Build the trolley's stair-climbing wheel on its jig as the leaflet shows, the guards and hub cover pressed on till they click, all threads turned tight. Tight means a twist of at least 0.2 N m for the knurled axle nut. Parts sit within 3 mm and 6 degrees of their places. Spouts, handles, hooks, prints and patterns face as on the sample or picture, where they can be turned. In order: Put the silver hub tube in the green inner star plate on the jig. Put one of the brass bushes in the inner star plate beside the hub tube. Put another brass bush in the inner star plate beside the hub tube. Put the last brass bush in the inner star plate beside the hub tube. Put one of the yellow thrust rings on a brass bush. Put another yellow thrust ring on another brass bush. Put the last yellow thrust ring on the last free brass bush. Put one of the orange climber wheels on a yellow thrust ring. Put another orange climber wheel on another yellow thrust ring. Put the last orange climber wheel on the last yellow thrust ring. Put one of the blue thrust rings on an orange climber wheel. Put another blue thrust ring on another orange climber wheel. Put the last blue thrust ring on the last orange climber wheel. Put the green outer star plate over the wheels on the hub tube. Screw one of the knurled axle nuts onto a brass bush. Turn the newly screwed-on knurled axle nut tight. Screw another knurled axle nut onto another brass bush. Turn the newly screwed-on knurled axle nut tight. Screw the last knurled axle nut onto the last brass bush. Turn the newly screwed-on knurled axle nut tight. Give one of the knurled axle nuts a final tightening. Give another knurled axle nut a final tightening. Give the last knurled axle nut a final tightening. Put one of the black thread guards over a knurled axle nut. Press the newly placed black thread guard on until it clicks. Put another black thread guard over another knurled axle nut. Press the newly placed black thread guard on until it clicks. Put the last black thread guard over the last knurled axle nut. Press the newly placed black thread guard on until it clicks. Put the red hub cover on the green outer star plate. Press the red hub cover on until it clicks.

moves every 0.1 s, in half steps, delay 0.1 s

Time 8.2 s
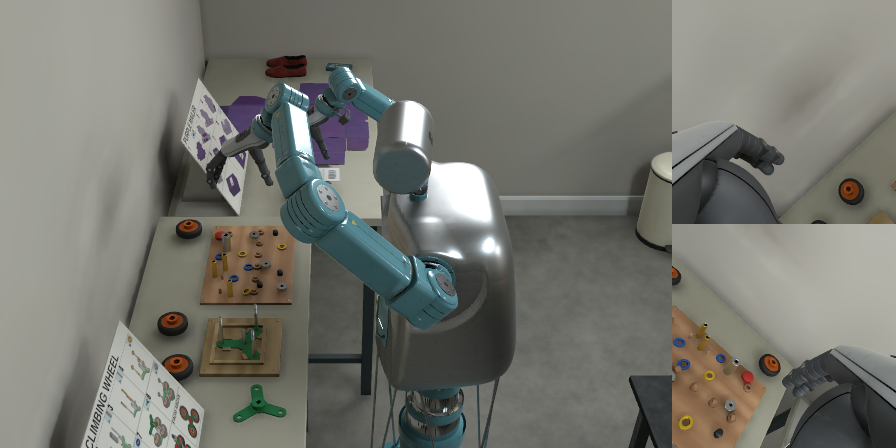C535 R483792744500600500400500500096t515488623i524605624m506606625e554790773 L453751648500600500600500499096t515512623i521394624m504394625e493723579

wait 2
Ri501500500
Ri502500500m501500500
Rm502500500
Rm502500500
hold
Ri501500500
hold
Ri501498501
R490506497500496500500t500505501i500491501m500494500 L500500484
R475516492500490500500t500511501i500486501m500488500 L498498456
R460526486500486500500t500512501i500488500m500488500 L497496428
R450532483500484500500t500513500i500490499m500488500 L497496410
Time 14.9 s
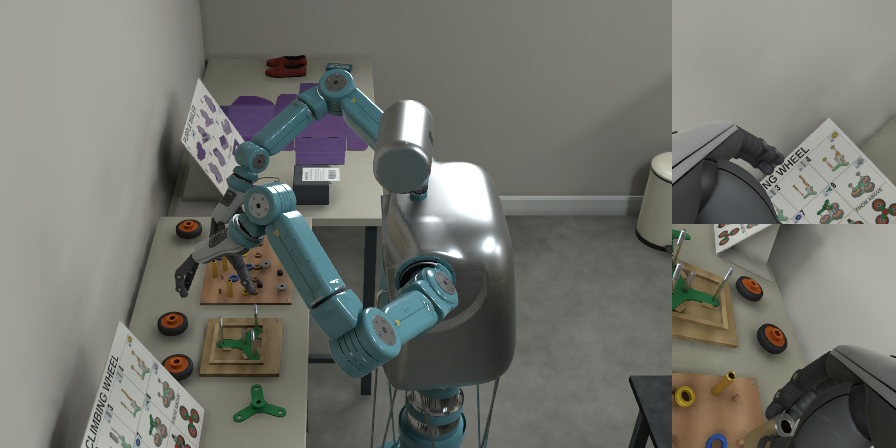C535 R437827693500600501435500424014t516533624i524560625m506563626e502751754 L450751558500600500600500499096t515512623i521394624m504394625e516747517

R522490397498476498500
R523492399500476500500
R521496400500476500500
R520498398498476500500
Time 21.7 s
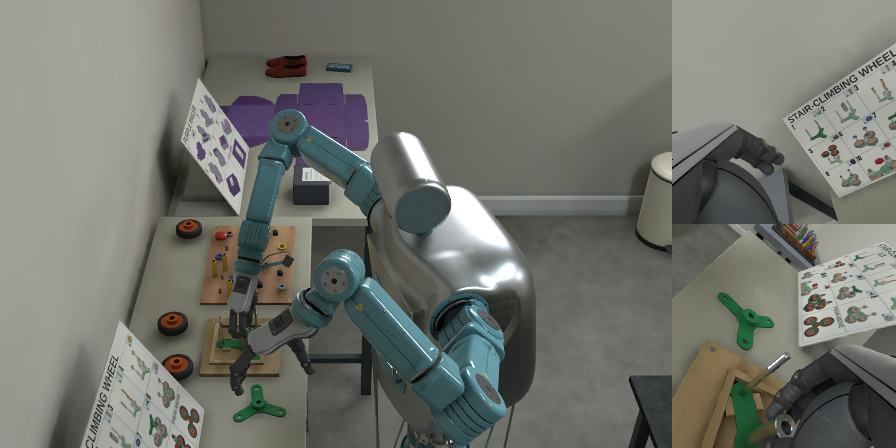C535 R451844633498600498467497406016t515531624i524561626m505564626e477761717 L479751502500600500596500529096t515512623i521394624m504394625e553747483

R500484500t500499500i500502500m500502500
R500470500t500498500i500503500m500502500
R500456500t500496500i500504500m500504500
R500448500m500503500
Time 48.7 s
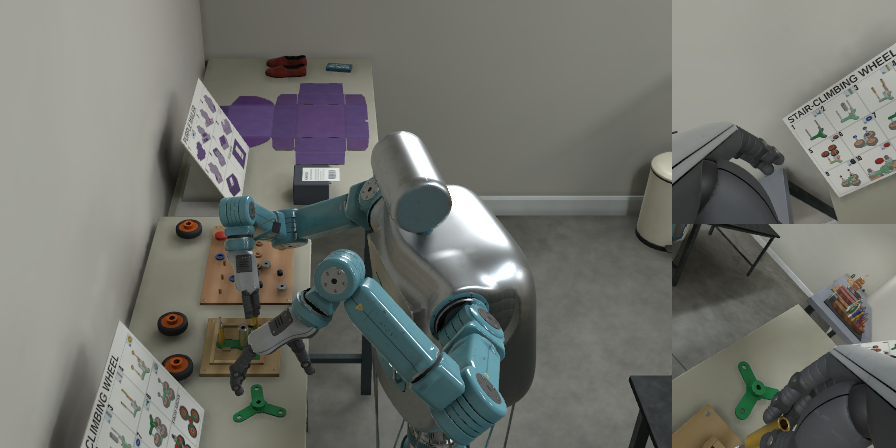C535 R456819622500600499513499401004t515537624i524557625m507555625e475816695 L479751502500600500596500529096t515512623i521394624m504394625e554747483

R498524504490500501500m499494497
R500524502t500513495i498493497
R500528500
R500532500t501514496i498492497
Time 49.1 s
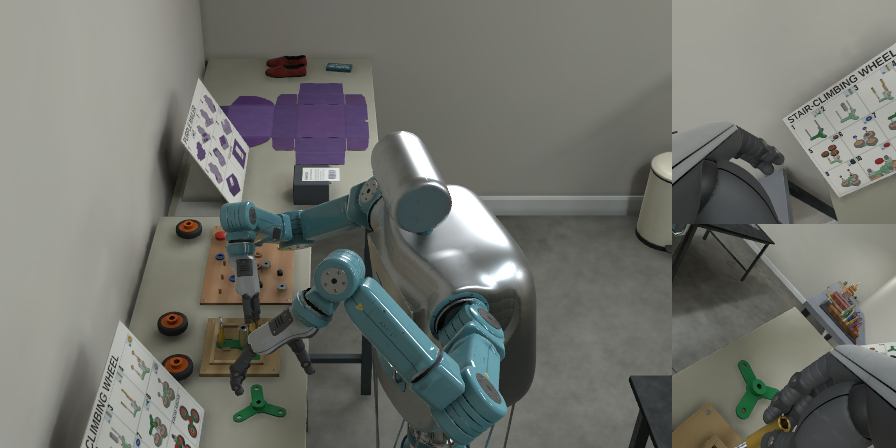C535 R456825622499600494513494401004t514537624i524556625m506555625e479820698 L479751502500600500596500529096t515512623i521394624m504394625e554747483

R500542500t501514495
R500554502m500493497
R500560500t501515495
R500558500
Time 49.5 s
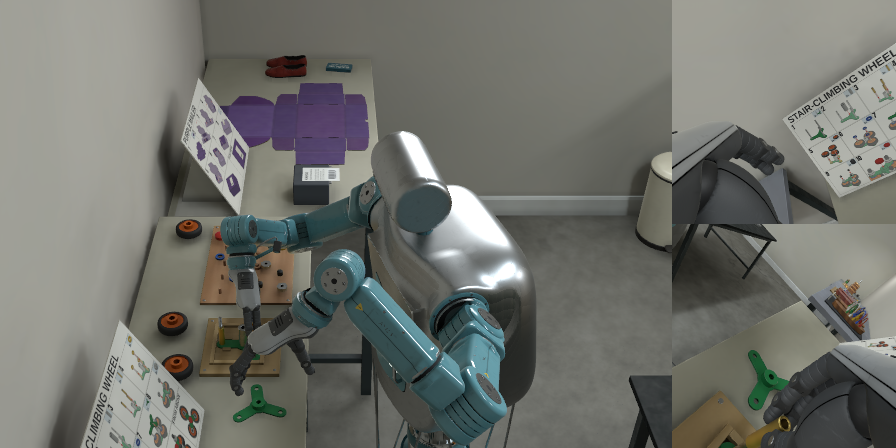C535 R456836622499600494513494401004t515537624i524557625m507555626e484824700 L479751502500600500596500529096t515512623i521394624m504394625e554747483

R500550500i498491497
R500538500
R502524500t502516494m499492496
hold
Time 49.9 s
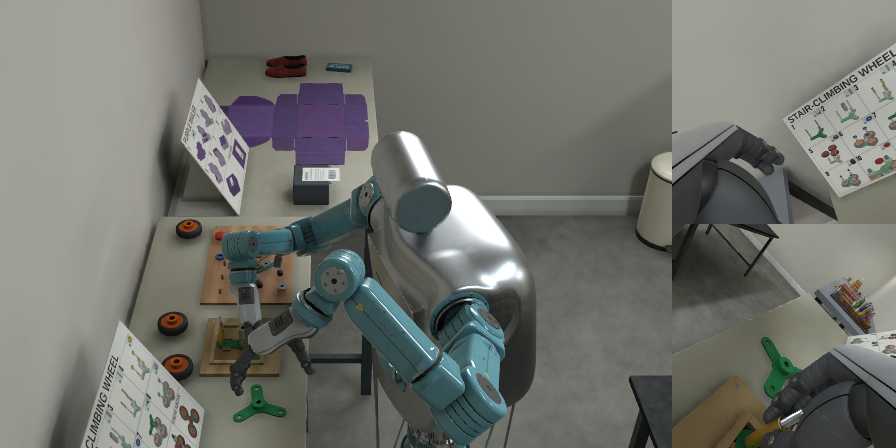C535 R456844622499600494513494401004t514537624i524557625m507555626e488826701 L479751502500600500596500529096t515512623i521394624m504394625e554747483

hold
R500500500
hold
Rt501508497i499495498m499496498
Rt499500500i500499500m500499500
Rt500499500i500501500m500501500
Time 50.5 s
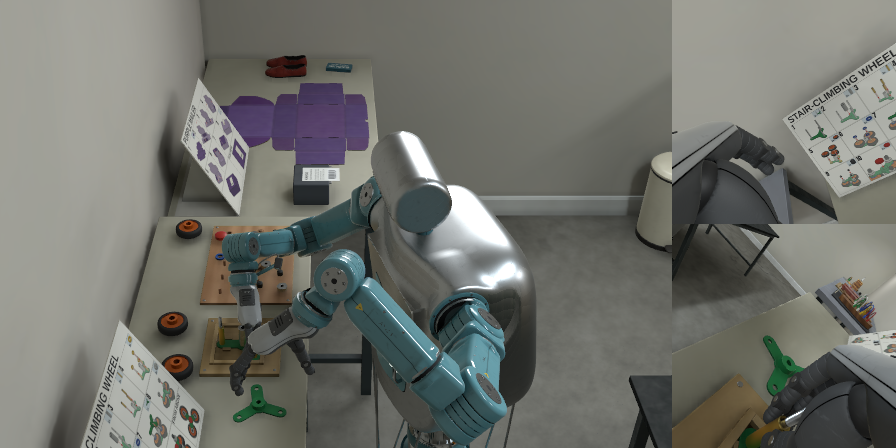C535 R456844622499600494513494401004t515537624i524557625m506555625e488826701 L479751502500600500596500529096t515512623i521394624m504394625e554747483

Rt500499500i500502500m501502500
R500494500t500499500i500503500m500503500
R500480500t500498500i500503500m500503500
R500468500t501495500i500505500m500507500
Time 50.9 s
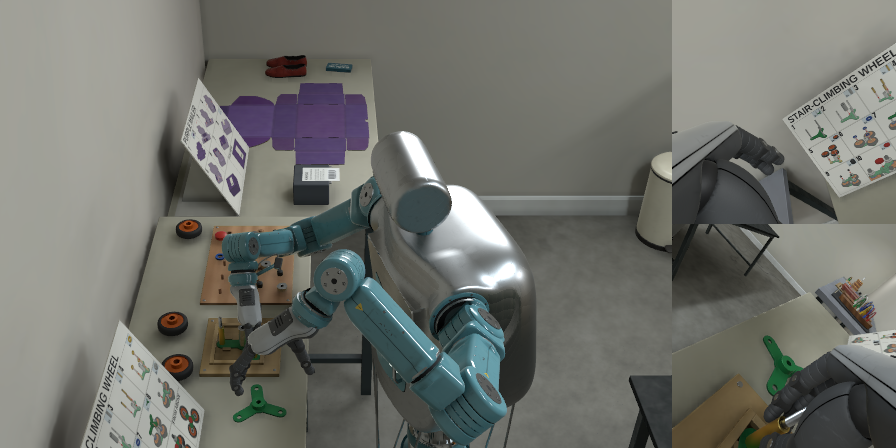C535 R456843622499600494513494401009t514534624i524559626m507558626e487826701 L479751502500600500596500529096t515512623i521394624m504394625e554747483

R500462500
R500460500t501497500i500502500m500503500
R500464500
R500476500
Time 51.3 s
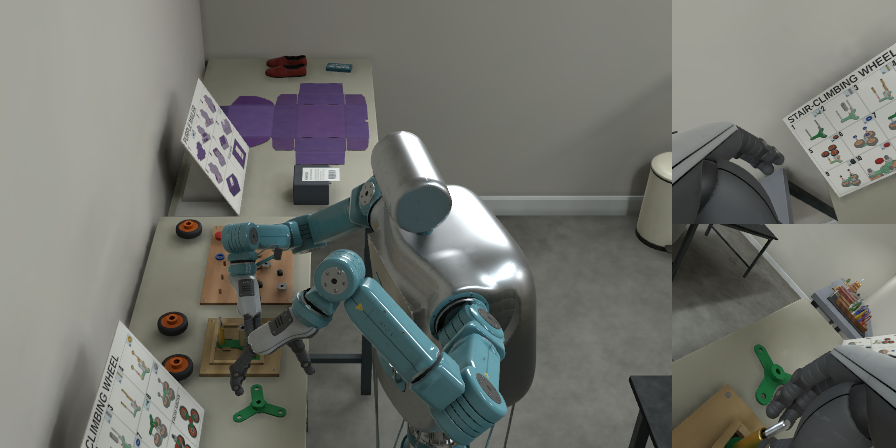C535 R456835622499600494513495401018t515530624i524563626m507564626e483823700 L479751502500600500596500529096t515512623i521394624m504394625e554747483

R500488500
hold
hold
hold
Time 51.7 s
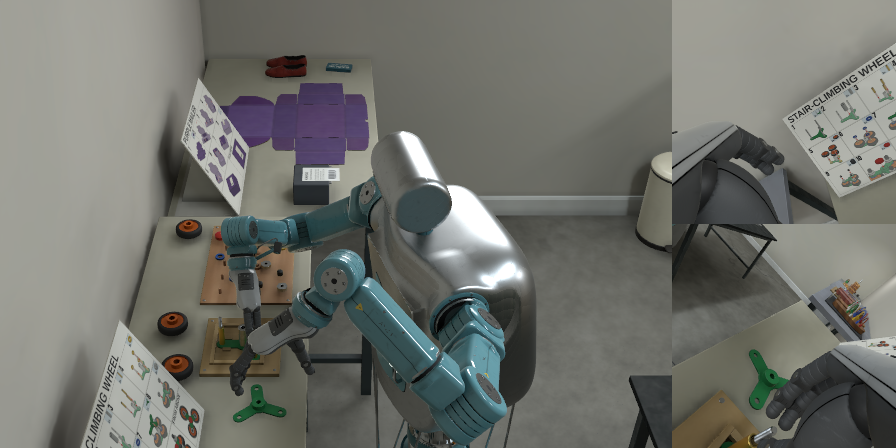C535 R456833622499600494513494401018t515530624i524563626m507563626e483822700 L479751502500600500596500529096t515512623i521394624m504394625e554747483

Rt500499500i500502500m500499499
Rt500490502i499513502m499491493
Rt499475502i496528502m498481476
Rt500464500i493536499m499481460
Rt500467497i493530496m500492461
Ri495516496m501498476
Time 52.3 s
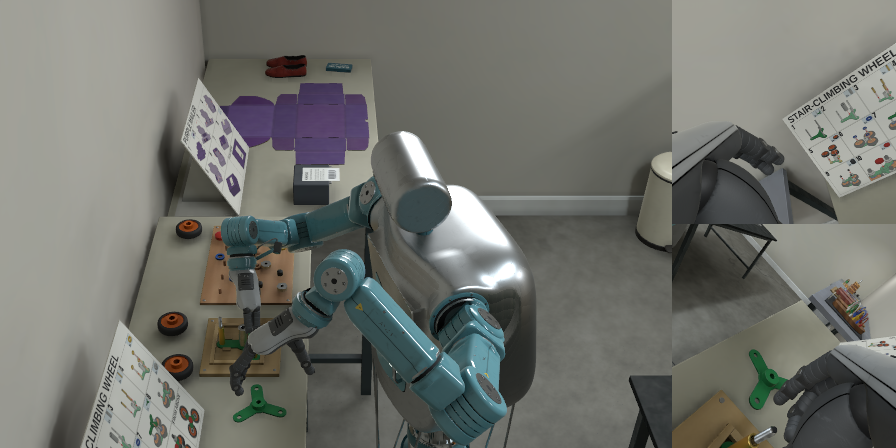C535 R456833622499600494513494401051t515502626i519595627m505543594e483822700 L479751502500600500596500529096t515512623i521394624m504394625e554747483

Ri497506498m501499490
Rm501500494
hold
R495494511501500494500t500505501i500495501
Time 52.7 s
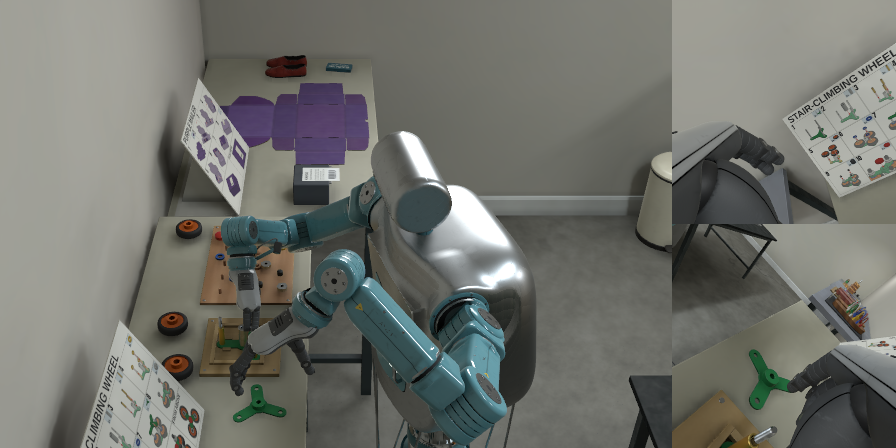C535 R456833622499600494513494401071t515488623i515605624m506543576e483822700 L479751502500600500596500529096t515512623i521394624m504394625e554747483

R489484527504498484500t500511501i500489501
R481484550506498475500t500513501i500488501
R475496573506498473500t500511498i500491499e498484520
R472508587506498473500t500510493i500490491e505482530
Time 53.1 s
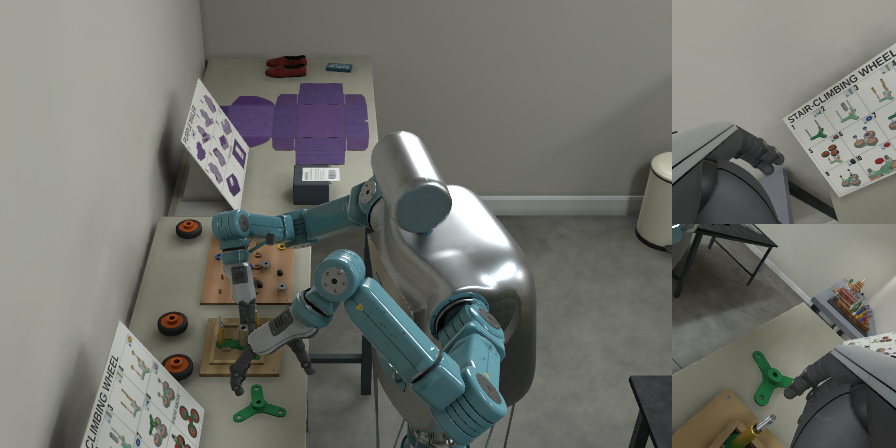C535 R454831630512599497513496401053t515500624i515593626m507544574e481819703 L479751502500600500596500529096t515512623i521394624m504394625e554747483

R470518591506498473500t500512486i500488484e504466542
R471522593508498473500t501511485i501489484e500454546
R471526593508498473500t501510488i501491490e495454537
R469530593508498473500t501505494e492458525
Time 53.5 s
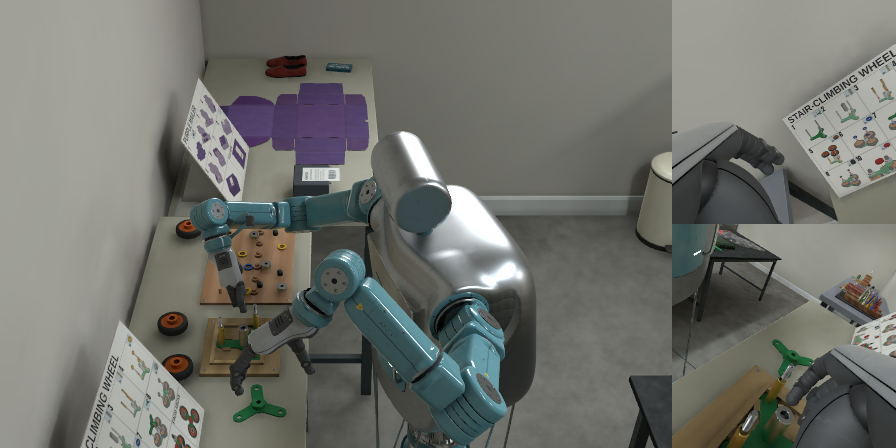C535 R449834650532595501514497401032t516514610i516578610m507544574e482811711 L479751502500600500596500529096t515512623i521394624m504394625e554747483

R468532591508498473500t500503498i500497499e487462513
R472536587508498473500e480464502
R474538583508498473500t500504499i501497499m500500499e473466489
R475538573508498475500t500502500i500498500m499500500e465474473
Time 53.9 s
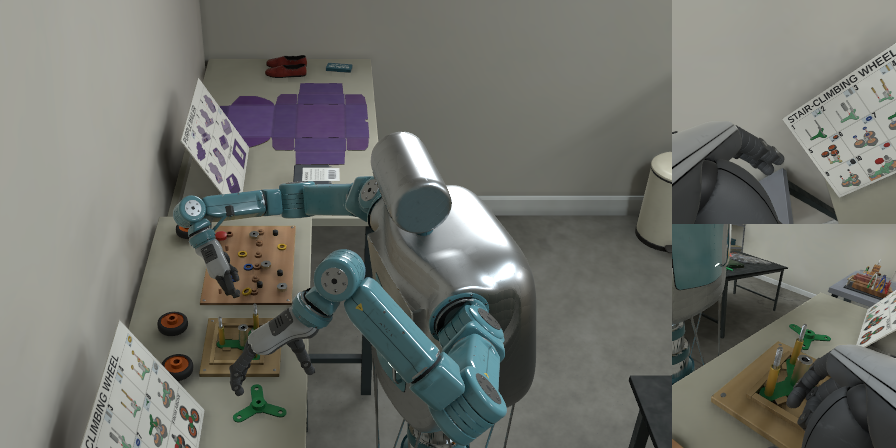C535 R443841669550586506515498401025t516518607i516574608m507544574e478803712 L479751502500600500596500529096t515512623i521394624m504394625e554747483

R479536554508496475500t500501500i500499500e460484456
R487528531506496481500t500503499i500496499m500500499e466490459
R495512513505498491500t500501500i500499500m500500501
Rt500502499i500496499m500500499
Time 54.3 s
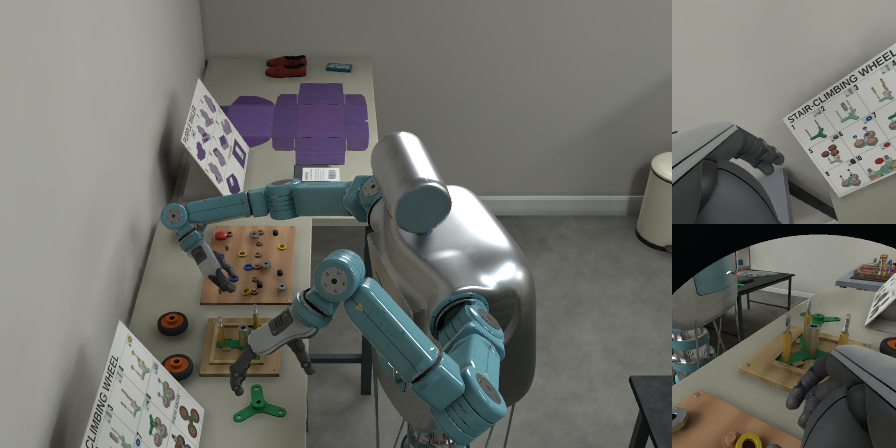C535 R440847679563577510516499401020t516522606i517571607m506544573e471801705 L479751502500600500596500529096t515512623i521394624m504394625e554747483

R500500500502500500500t501500501i500501501m500500501
hold
R500502498
Ri500501500
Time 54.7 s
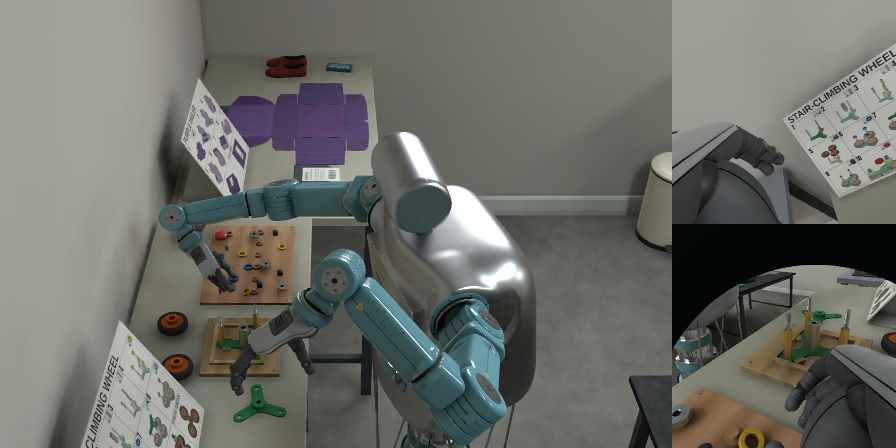C535 R440847680564576511516500401020t517522607i517570608m506544574e471801705 L479751502500600500596500529096t515512623i521394624m504394625e554747483

R502502500
R510514501
R520526502
R526530504500498500500
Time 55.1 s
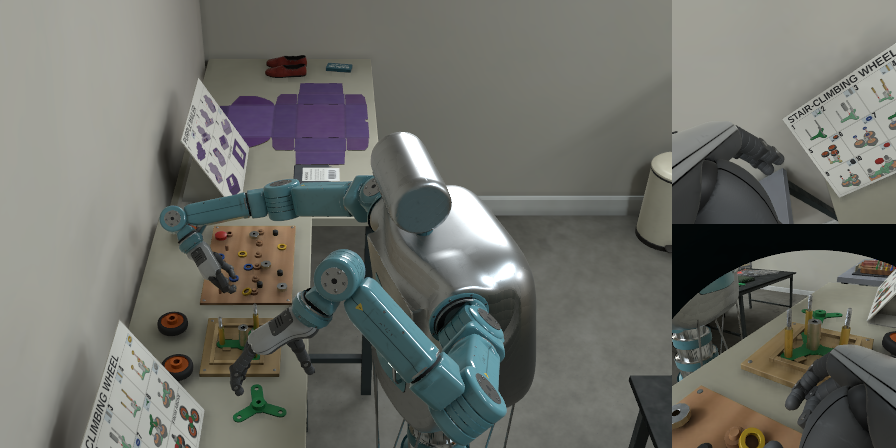C535 R442849680563576511516500401020t517522607i517571608m506544574e473802707 L479751502500600500596500529096t515512623i521394624m504394625e554747483

R524528504
R520524504
R516520502
R512516503
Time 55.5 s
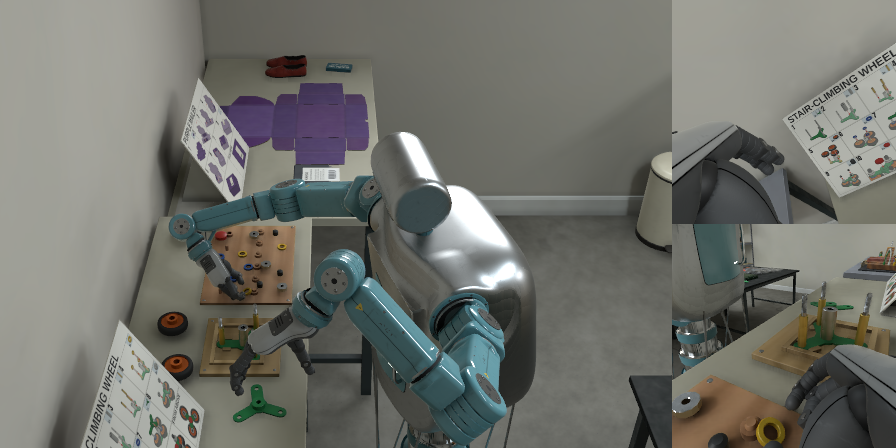C535 R447855680563577511517500401020t517522607i517571608m506544574e476804710 L479751502500600500596500529096t515512623i521394624m504394625e554747483

R508512501
hold
R502502500
hold
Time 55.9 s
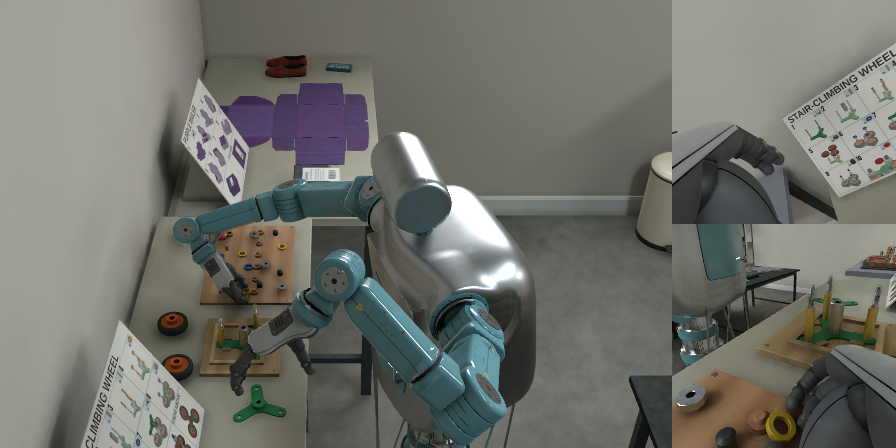C535 R448857681563577511517500401020t517522607i517571608m506544574e477805710 L479751502500600500596500529096t515512623i521394624m504394625e554747483

hold
Rt500503499i500497500
Rt500506499i500495500
hold
Ri501495500
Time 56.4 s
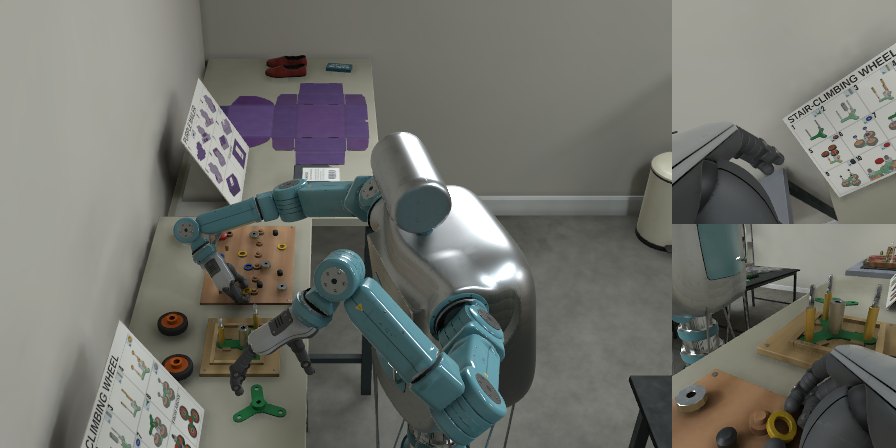C535 R448857681563577511517500401014t517527606i517567608m506544574e477805710 L479751502500600500596500529096t515512623i521394624m504394625e554747483

Ri501495500
Ri500495500
Rt500498500i500499499
Rt500501499i500498498m500500498
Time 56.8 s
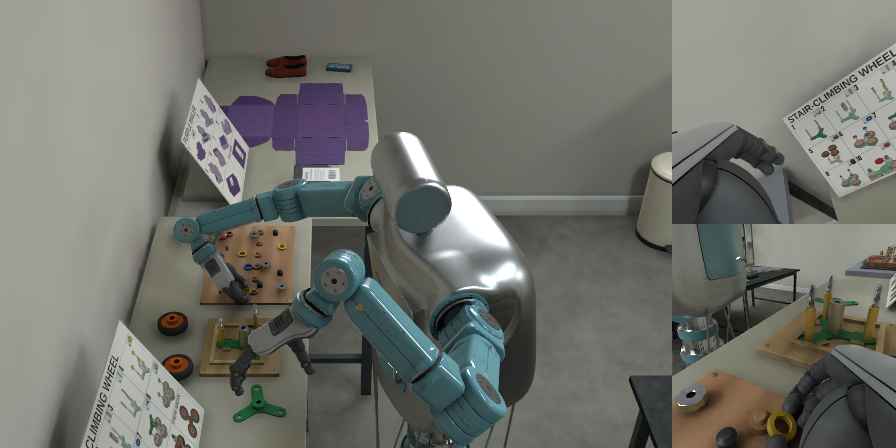C535 R448857681563577511517500401012t517527606i518564608m506544574e477805710 L479751502500600500596500529096t515512623i521394624m504394625e554747483

Rt500504498i501496497m500500497
Rm500500497
R500498500t501505499i501495499m500500497
R500486500m500500497
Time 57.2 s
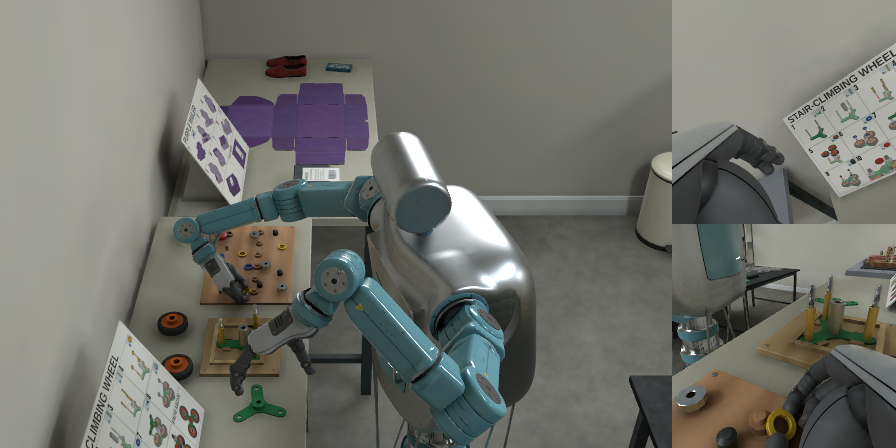C535 R448857681563577511517500401010t517528606i518563606m506544571e477805710 L479751502500600500596500529096t515512623i521394624m504394625e554747483

R500472498t500505498m500500497
R497456484499500508500t500506498i500495499m500500497
R495446466497500514500t500506497m500500497
R491442443496500516500
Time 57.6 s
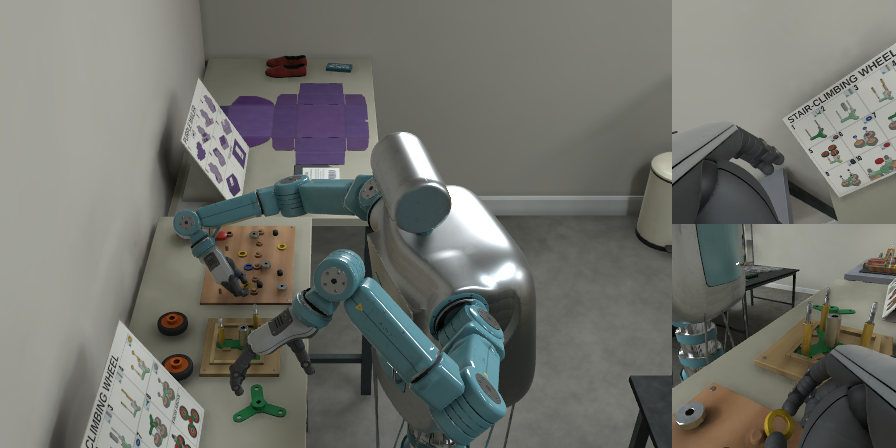C535 R447848677559580511517501402009t518529607i518563608m506544567e478802714 L479751502500600500596500529096t515512623i521394624m504394625e554747483

R485444425496500516500i501494498m500500497
R482448411496500516500e480488484
R481454407496500516500e478490476
R481458407496502516500m500501498
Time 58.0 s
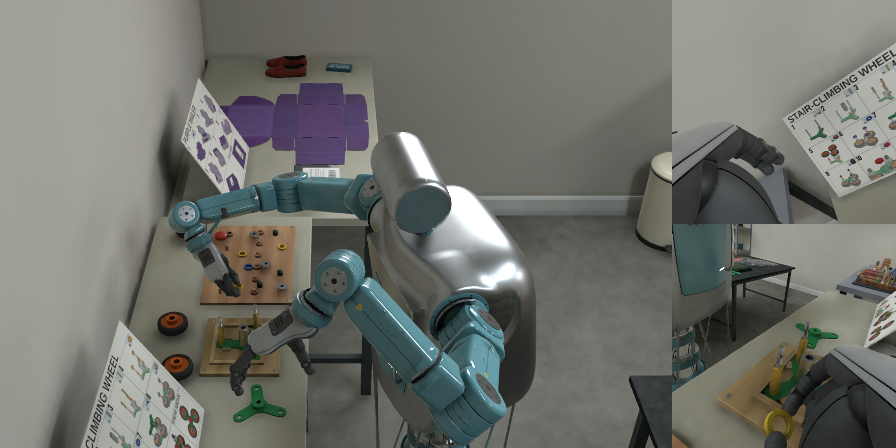C535 R444839662550586509518500402009t518529607i518563608m506544565e476800712 L479751502500600500596500529096t515512623i521394624m504394625e554747483

R481462407496502516500
R481468409498502516500
R482474413498500518500
R487486427496500518500
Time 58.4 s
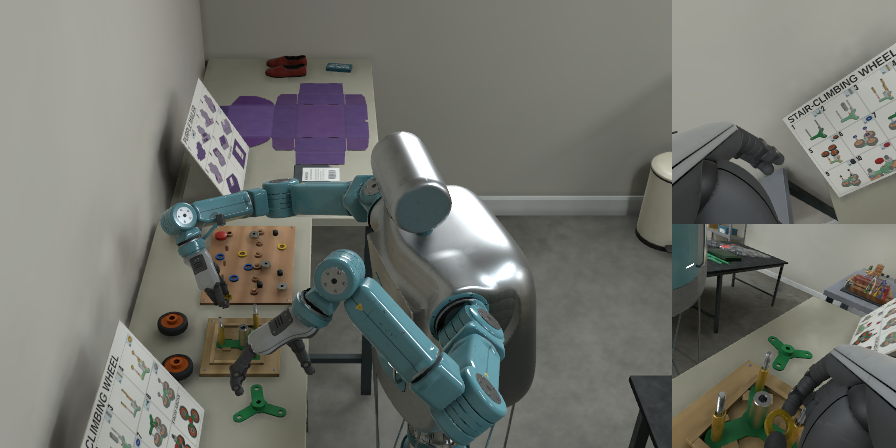C535 R439831640537593507517501401009t518529607i518563608m506545563e469799702 L479751502500600500596500529096t515512623i521394624m504394625e554747483

R491496445496502516500
R495500470497502510500
R499502490498500504500
R500502500
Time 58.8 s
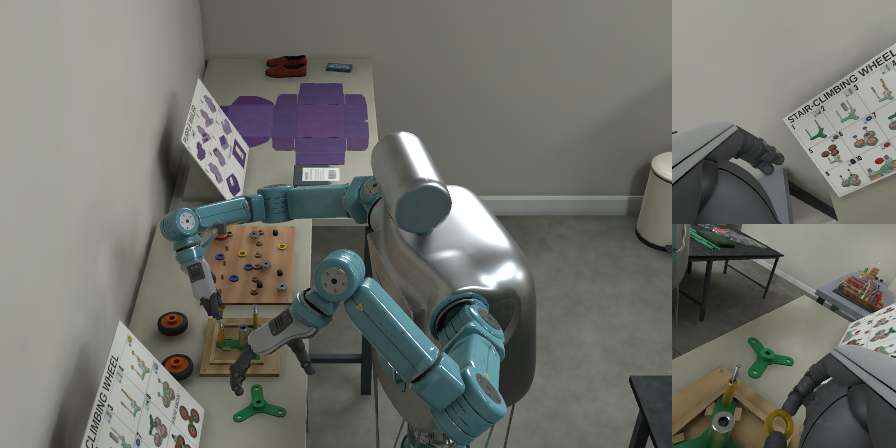C535 R437830632530595505516500401009t518529607i518563608m506545563e467800699 L479751502500600500596500529096t515512623i521394624m504394625e554747483

hold
R500500502500500502500
R500500500507500507500
R498502498513500515500
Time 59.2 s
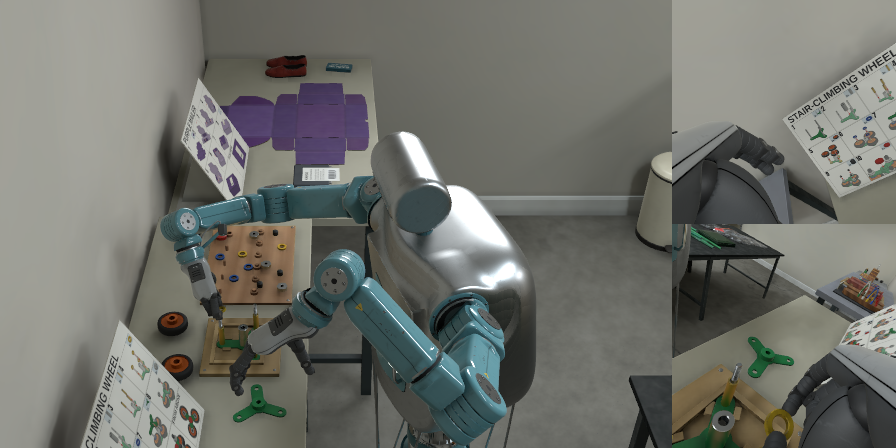C535 R437830632529596506516501401009t518529607i518563608m506545563e468800699 L479751502500600500596500529096t515512623i521394624m504394625e554747483

R498502498518500518500
R500502500518500520500
R500502500518500520500
R498504500518500518500
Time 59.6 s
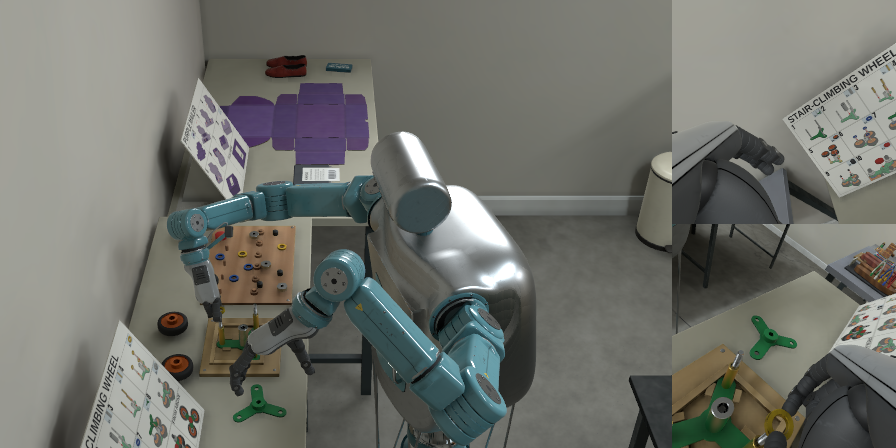C535 R436831633513597520515518403009t518529607i518563608m506545563e467797699 L479751502500600500596500529096t515512623i521394624m504394625e554747483

R498502498511500511500
hold
hold
hold
R502508500
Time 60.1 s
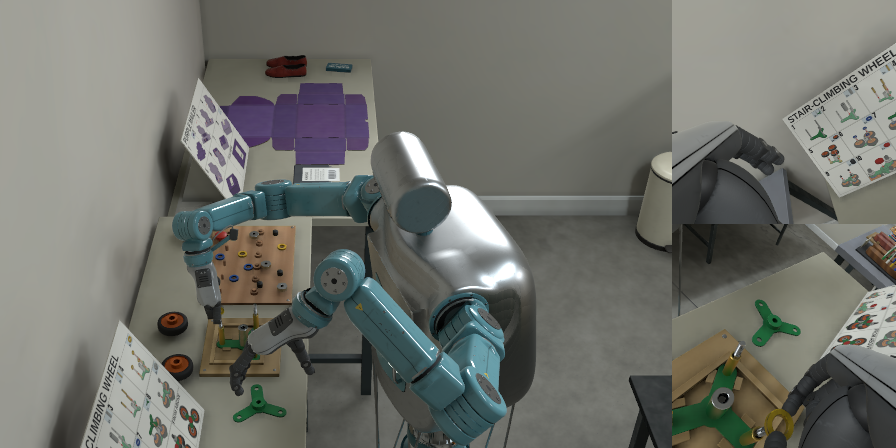C535 R436831633509597524514523404009t518529607i518563608m506545563e466797699 L479751502500600500596500529096t515512623i521394624m504394625e554747483

R502518500e503500506
R502524502
R500524500
R500530500
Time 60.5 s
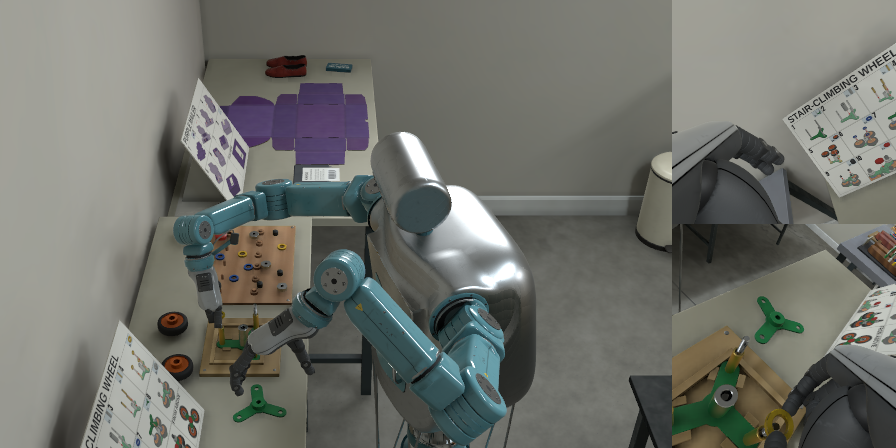C535 R436836633509597524514523404009t518529607i518563608m506545563e467798700 L479751502500600500596500529096t515512623i521394624m504394625e554747483

R500534500
R500534500
R500530500
R500530500
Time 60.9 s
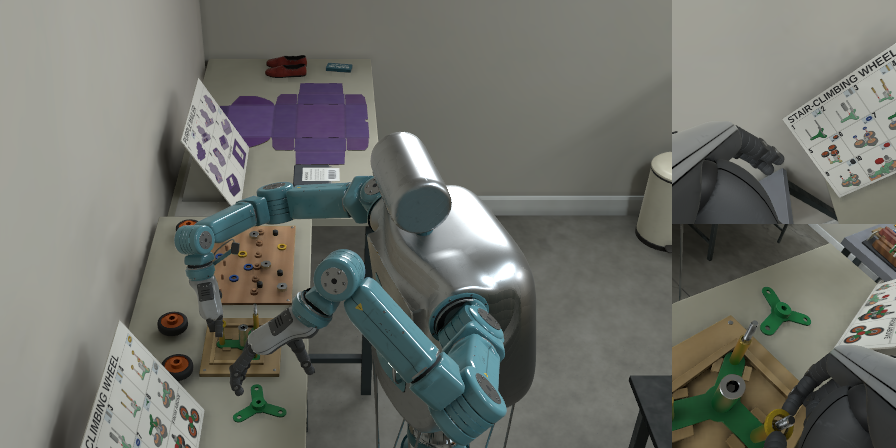C535 R436842633509597524514523404009t518529607i518563608m506545563e468800700 L479751502500600500596500529096t515512623i521394624m504394625e554747483

R500532500
R500540500
R500548500
R500542500
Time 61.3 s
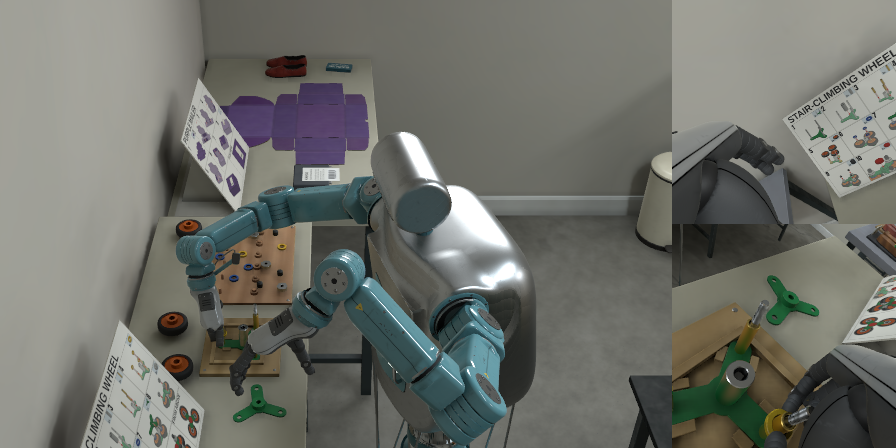C535 R436851633509597524514523404009t518529607i518563608m506545563e469804699 L479751502500600500596500529096t515512623i521394624m504394625e554747483

R500532500
R500516500
R502508498
Rt499506496i501495499
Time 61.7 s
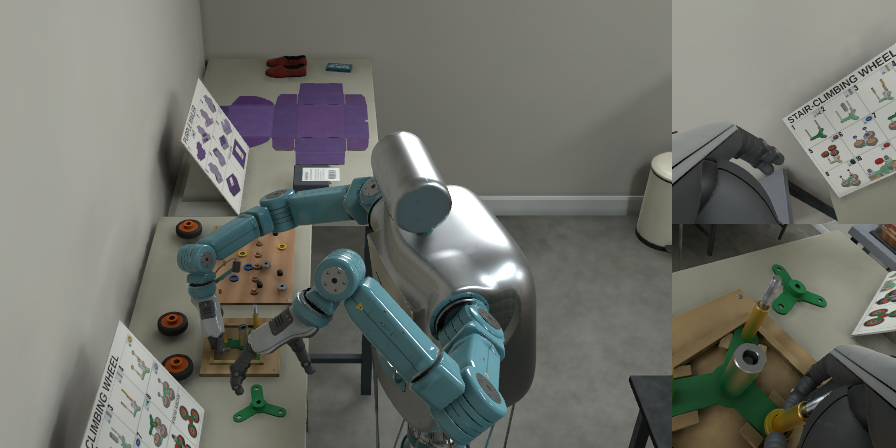C535 R436855633509597524514522403009t518529607i518562607m506545563e470805699 L479751502500600500596500529096t515512623i521394624m504394625e554747483

hold
Rt499504497i500496500
Rt500501499i500499500
Rt500499500i500501500
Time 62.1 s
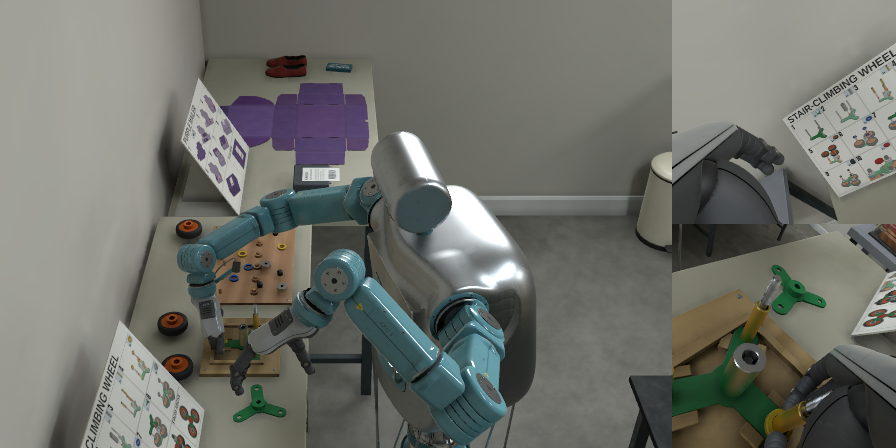C535 R436855633509597523514522403009t518529607i518562607m506545563e470805699 L479751502500600500596500529096t515512623i521394624m504394625e554747483

Rt500498500
R502500498502500500500t500498500i500502500
R502480500502502498500t500497500i500503500
R500454500500506498500t499494500i499507500m500499502
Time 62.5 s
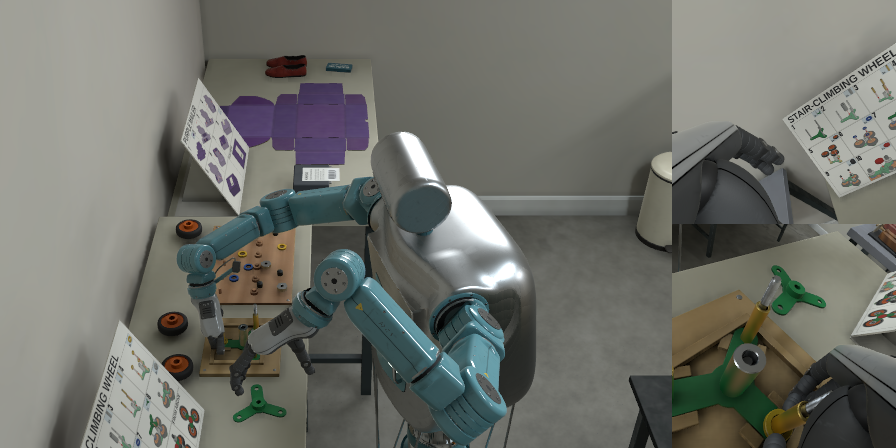C535 R436853633510597523513522403013t518527607i518565607m506545563e470805699 L479751502500600500596500529096t515512623i521394624m504394625e554747483

R498426504500510496500t499494500i499507500m500499505
R499408514497512492500t499496500m500498507
R498400524495512492500t499499499m500499507
R497402536495514492500m500500506
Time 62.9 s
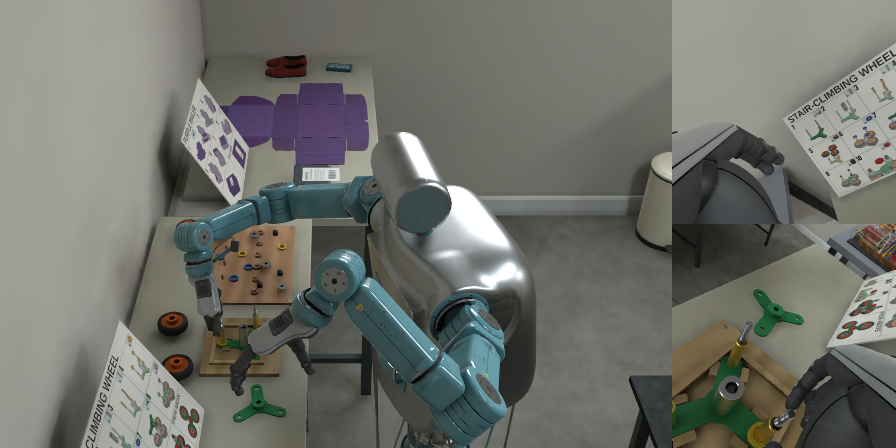C535 R436835635516597520506519402021t517522607i517571607m506543570e469799702 L479751502500600500596500529096t515512623i521394624m504394625e554747483

R499410554495514492500e510456539
R499424570495514490500m500500503
R498444589495514490500
R497464599495512492500m500500501
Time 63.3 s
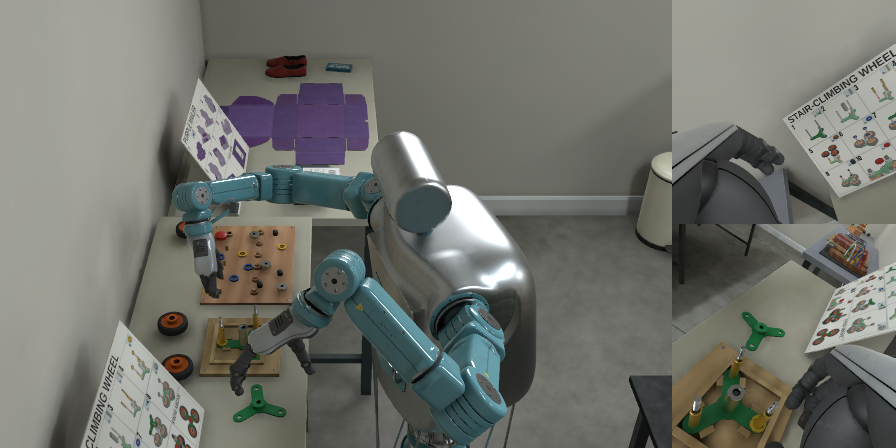C535 R436819650523596514497515401020t517522606i517572607m506543574e473791712 L479751502500600500596500529096t515512623i521394624m504394625e554747483

R498484605495512492500
R498500607495514492500
R500514608495514492500
R500524606495512492500
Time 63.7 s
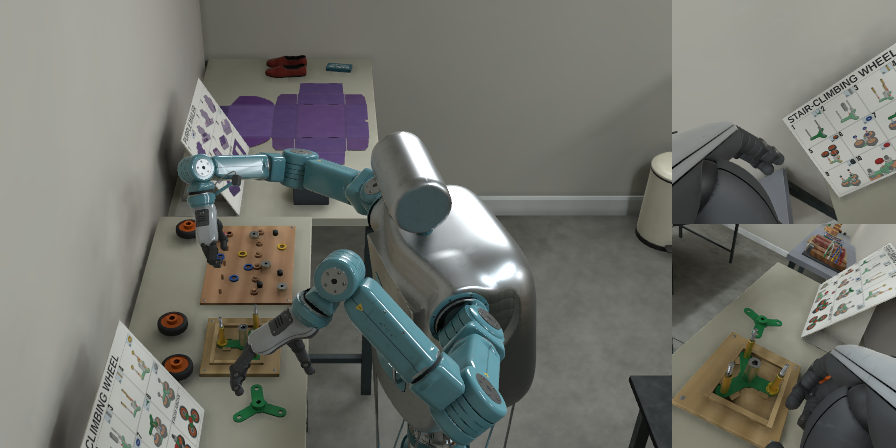C535 R436818672529595507488511401021t517522606i517572607m506543574e483787724 L479751502500600500596500529096t515512623i521394624m504394625e554747483

R498534603493512495500
R497540601493514495500
R499544600495514492500
R499546599495514492500
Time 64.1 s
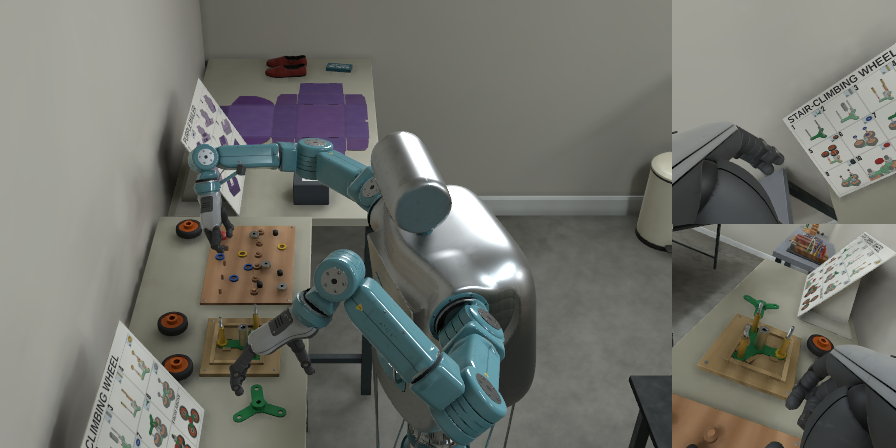C535 R436826694534594499478507403021t517522606i517572607m506543574e491785730 L479751502500600500596500529096t515512623i521394624m504394625e554747483

R499552597493514495500
R499556593493512495500
R498558587495512494500
R497556579495512494500
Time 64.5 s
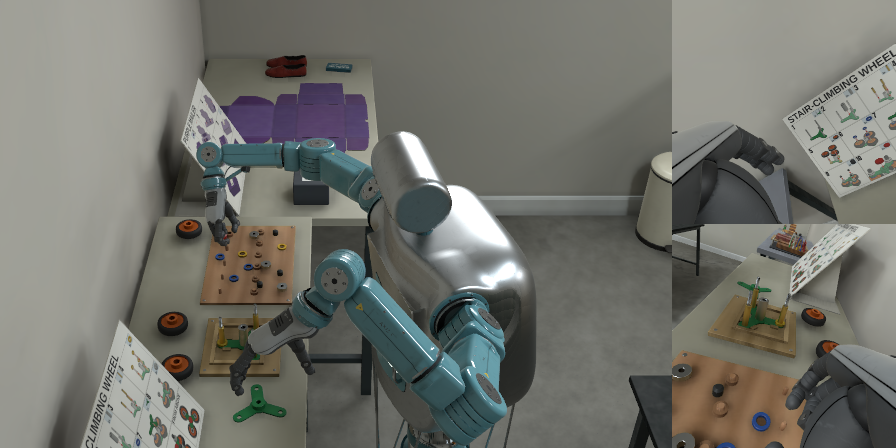C535 R436837713538592490469503405021t517522606i517572607m506543574e491788729 L479751502500600500596500529096t515512623i521394624m504394625e554747483

R498550564496514496500
R500542544494512497500
R500526522
R499508506500502498500
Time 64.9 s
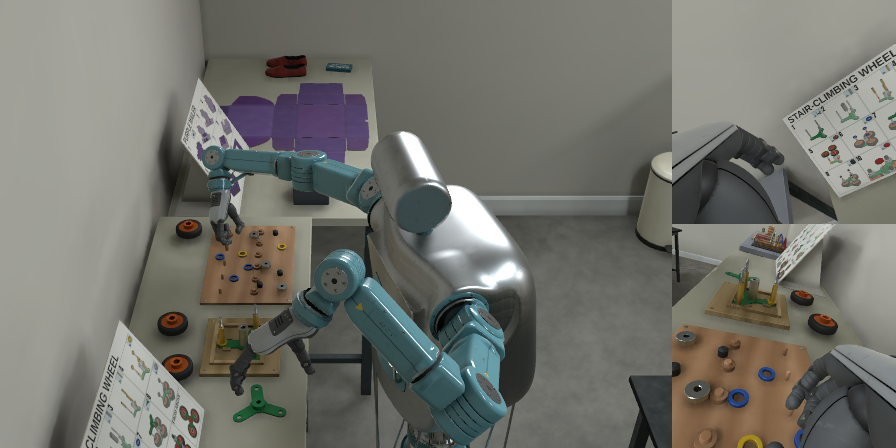C535 R437846723539591483462499408021t517522606i517572607m506543574e486793724 L479751502500600500596500529096t515512623i521394624m504394625e554747483

hold
R500500498
hold
R502504498
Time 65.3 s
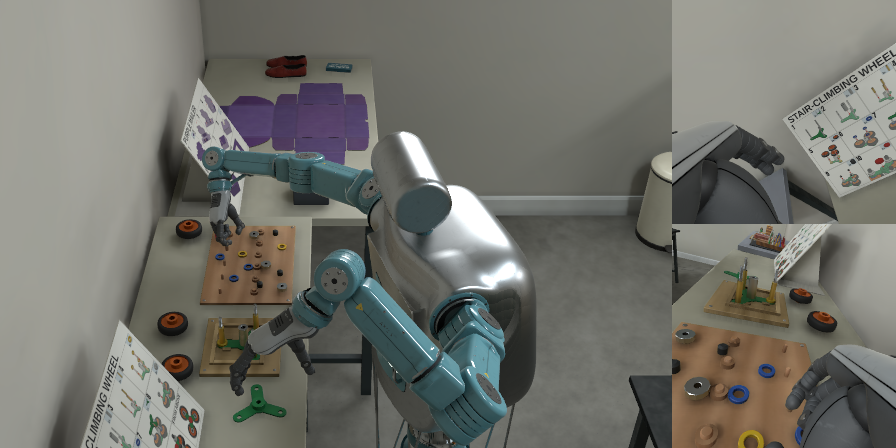C535 R436846723539590483461500408021t517522606i517572607m506543574e485793724 L479751502500600500596500529096t515512623i521394624m504394625e554747483

R515522493
R527540487e539500528
R525544490
R514540495
